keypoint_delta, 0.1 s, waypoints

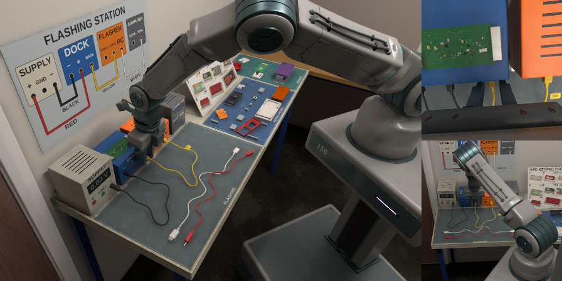R -156 622 654, -10 99 5, 45 0 89, 25. Base. Camera 666, 3 64 77, 100 -5 0

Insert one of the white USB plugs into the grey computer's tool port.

R506481500499499498499499498 B500500500
